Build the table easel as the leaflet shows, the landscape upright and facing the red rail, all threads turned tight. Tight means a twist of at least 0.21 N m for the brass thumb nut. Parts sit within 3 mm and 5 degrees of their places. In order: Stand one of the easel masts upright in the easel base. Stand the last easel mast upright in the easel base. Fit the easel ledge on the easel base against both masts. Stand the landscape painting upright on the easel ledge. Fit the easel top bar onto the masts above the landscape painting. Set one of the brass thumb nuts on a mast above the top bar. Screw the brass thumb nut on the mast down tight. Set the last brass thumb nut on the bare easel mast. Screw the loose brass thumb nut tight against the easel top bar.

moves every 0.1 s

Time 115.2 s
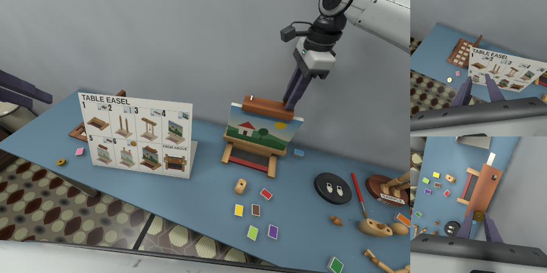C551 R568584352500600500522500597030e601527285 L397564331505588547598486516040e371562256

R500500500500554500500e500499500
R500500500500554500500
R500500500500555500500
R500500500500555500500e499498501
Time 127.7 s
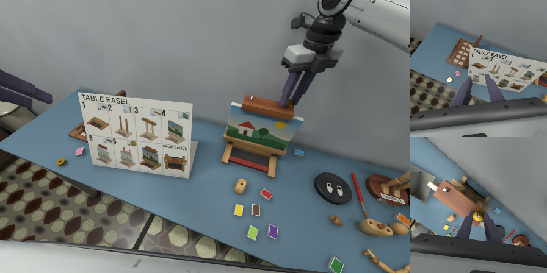C551 R568584352500600500600500509030e600527285 L397564331505588547598486516040e370561256

R500500500500554500500
R500500500500554500500
R500500500500555500500
R500500500500555500500e501496498
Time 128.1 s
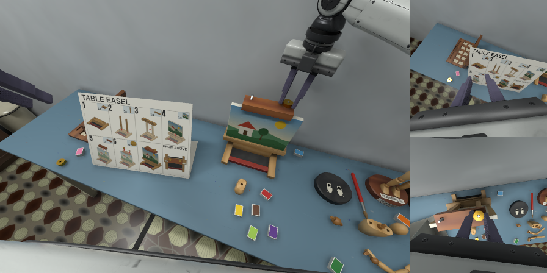C551 R568584352500600500573500432030e600527285 L397564331505588548598486516040e371562256

R500500500500554500500
R500500500500554500500
R500500500500555500500
R500500500500555500500
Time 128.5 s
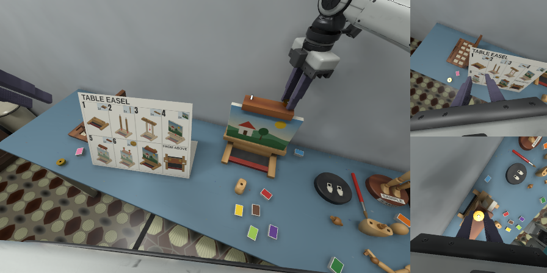C551 R568584352500600500499500400030e600526285 L397564331505588547598486516040e370561256

R501500500500555500500e501497499
R501500500500554500500
R500500500500550500500
R500500499500532500500
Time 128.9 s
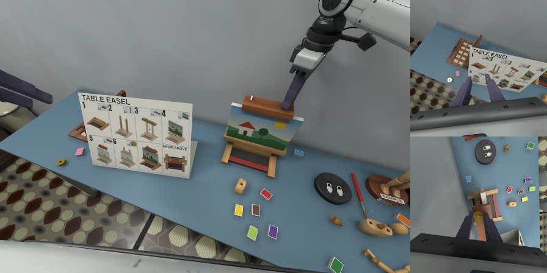C551 R568584353500600500430500429030e600526285 L397564331505588548598486516040e371562256

hold
hold
R500500500
R500500500500500500511
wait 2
